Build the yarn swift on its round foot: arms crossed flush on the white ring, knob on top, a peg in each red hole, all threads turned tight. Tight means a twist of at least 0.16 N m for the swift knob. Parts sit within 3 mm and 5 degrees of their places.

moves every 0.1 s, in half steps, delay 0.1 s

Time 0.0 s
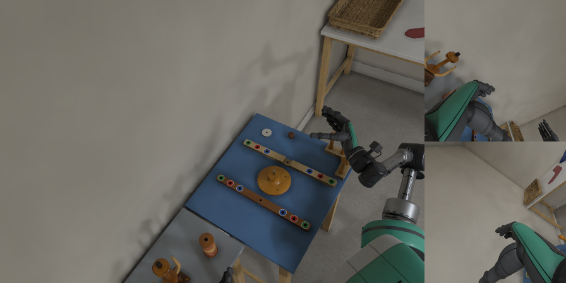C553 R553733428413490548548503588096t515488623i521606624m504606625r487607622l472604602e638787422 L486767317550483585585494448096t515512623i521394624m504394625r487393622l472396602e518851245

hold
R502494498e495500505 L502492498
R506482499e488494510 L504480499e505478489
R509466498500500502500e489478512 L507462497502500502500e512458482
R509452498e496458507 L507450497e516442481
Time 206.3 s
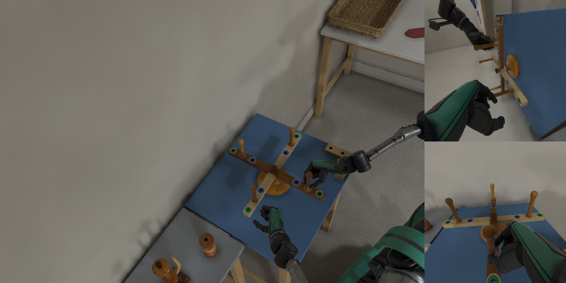C553 R550823421449577462441500580004t515532624i516559625m507543570r490540562l479539556e665793458 L499807383430550551442500419019t515477624i515429626m506457574r490460566l479461559e549753268

R499500496m500500497l500501498
R498500498
Rm500500497r500501498l500501498
hold
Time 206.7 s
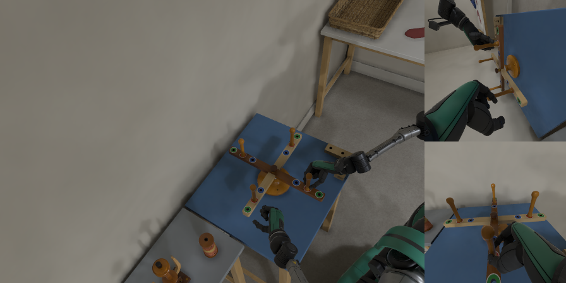C553 R549823420449577462441500580004t515532624i516559625m507544567r490540559l479540553e665793458 L499807383430550551442500419019t515477624i515429626m506457574r490460566l479461559e549753268

hold
Rm500501499r500502499
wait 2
R502500500
R503500503
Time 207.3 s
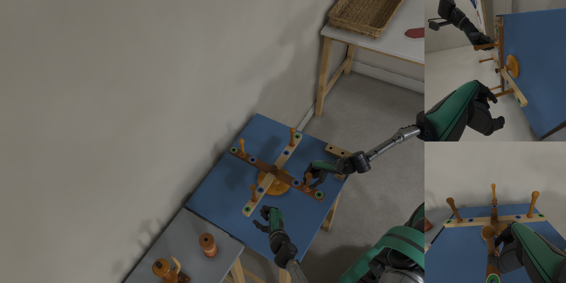C553 R549823420449577462441500580005t515532624i516559625m507545564r490542557l478541552e665793458 L499807383430550551442500419019t515477624i515429626m506457574r490460566l479461559e549753268

R503498503
R503498503
hold
R502500502
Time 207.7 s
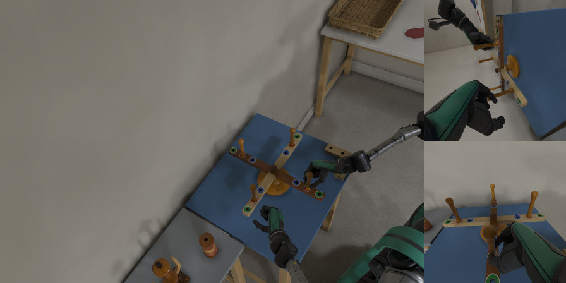C553 R550823421449577462441500580005t515532624i516559625m507545564r490542557l478541552e666793458 L499807383430550551442500419019t515477624i515429626m506457574r490460566l479461559e549753268

Re502492502
hold
hold
hold
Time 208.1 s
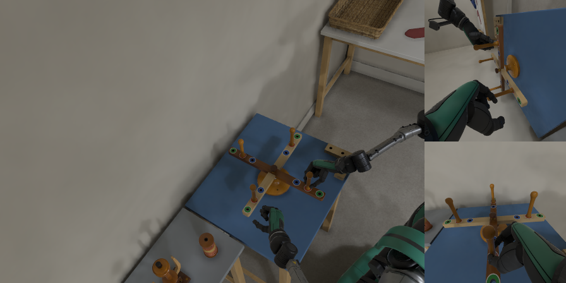C553 R550822421449577462441500580005t515532624i516559625m507545564r490542557l478541552e666792459 L499807383430550551442500419019t515477624i515429626m506457574r490460566l479461559e549753268

hold
Rt500505499i500496499
Rt500502500i500499500
Rt500499500i500501500
Rt500498500i500501500
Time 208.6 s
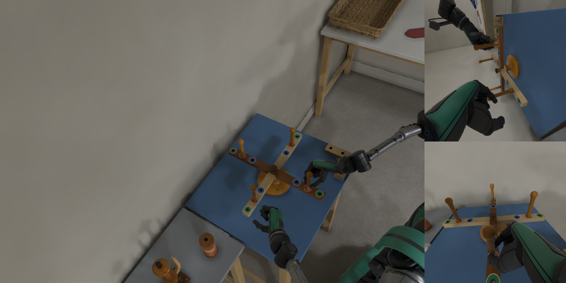C553 R550823421449577462441500580005t515532624i516560625m507545564r490542557l478541552e666792459 L499807383430550551442500419019t515477624i515429626m506457574r490460566l479461559e549753268

Rt500498500i500502500
Rt500497500i500502500
Rt500495500i499507500m500500502r500500501l500500501
Rt500494500i499508500m500498504r500500502
Rm500498505r500498506l501498505
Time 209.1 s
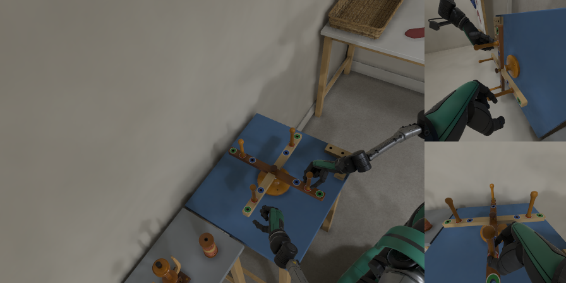C553 R550823421449577462441500580012t515527624i515565625m507544565r490542558l478541553e666792459 L499807383430550551442500419019t515477624i515429626m506457574r490460566l479461559e549753268

Ri500504500m500498504
Rm500499504r500500504l500500503
Rm499500502r500500502l500500503
Rm499502504r500500502l500500502
R502496500
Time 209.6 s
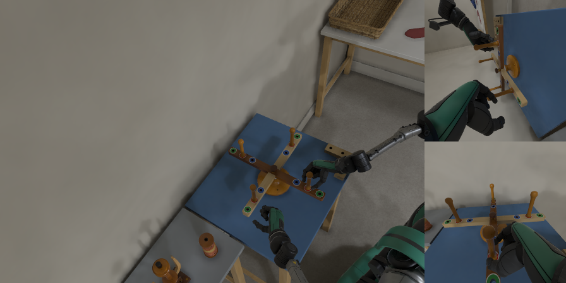C553 R550823421449577462441500580017t515524624i515570625m507542571r490541564l478540557e666792459 L499807383430550551442500419019t515477624i515429626m506457574r490460566l479461559e549753268

R505492503m500501502r500500502l500500501
R510482508m500500501
R518472512
R530448521
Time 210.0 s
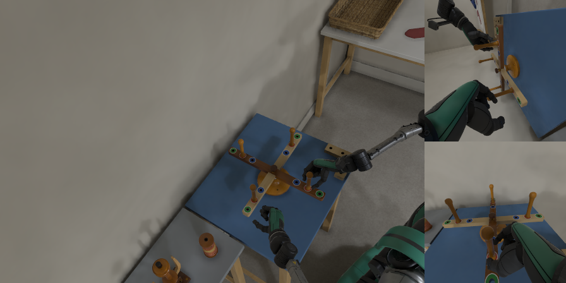C553 R551821422449577462441500581018t515524624i515571625m506543574r490540566l478539559e667791459 L499807383430550551442500419019t515477624i515429626m506457574r490460566l479461559e549753268

R543428528500498500500t501497500i500503500
R548410533t501491500i500508500e550448523
R550404534t500486500i499513500e549444521
R548404533i500511500e548446517
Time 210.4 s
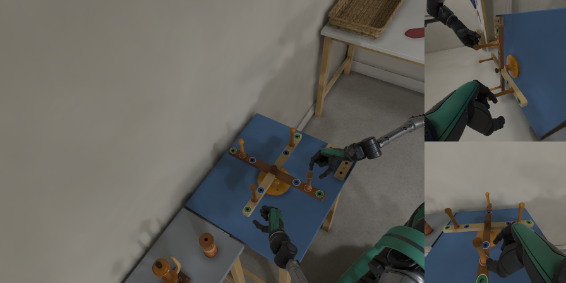C553 R558808427449577462440500580023t515521624i515574625m506543574r490541566l478539559e675784463 L499807383430550551442500419019t515477624i515429626m506457574r490460566l479461559e549753268

R543412530e541456509
R532432521i500502500e532466505
R522456513
R511482506 L500500500
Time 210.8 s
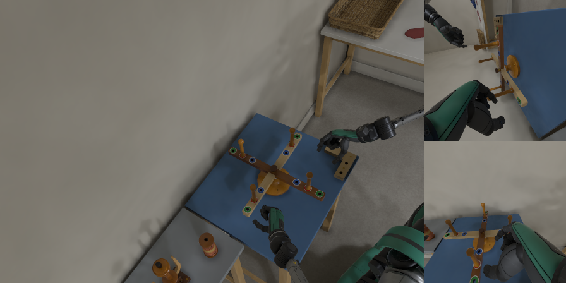C553 R567790434448577462441500580039t515510624i515584625m506543574r490541566l478539560e683775465 L499807383430550551442500419019t515477624i515429626m506457574r490460566l479461559e549753268

hold
hold
hold
hold
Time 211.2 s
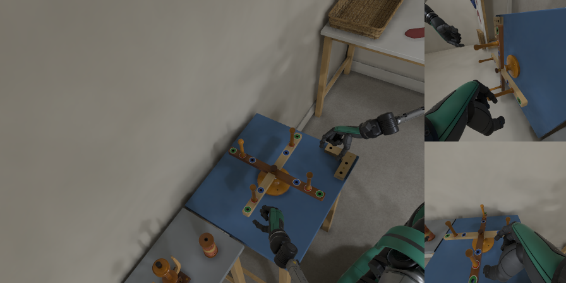C553 R568788435449577462441500580040t515509624i515584625m506543574r490541566l478539560e684774465 L499807383430550551442500419019t515477624i515429626m506457574r490460566l479461559e549753268

hold
hold
hold
R500498500
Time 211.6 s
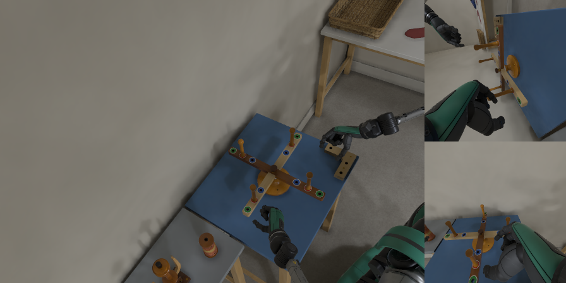C553 R568788435449577462440500580040t515509624i515584625m506543574r490541566l478539560e684774465 L499807383430550551442500419019t515477624i515429626m506457574r490460566l479461559e549753268

hold
hold
hold
hold
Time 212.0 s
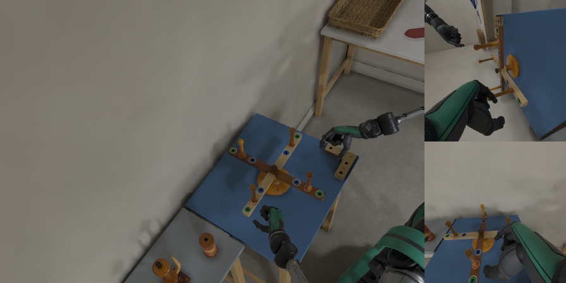C553 R568788435449577462440500580040t515509624i515584625m506543574r490541566l478539560e684774465 L499807383430550551442500419019t515477624i515429626m506457574r490460566l479461559e549753268

done
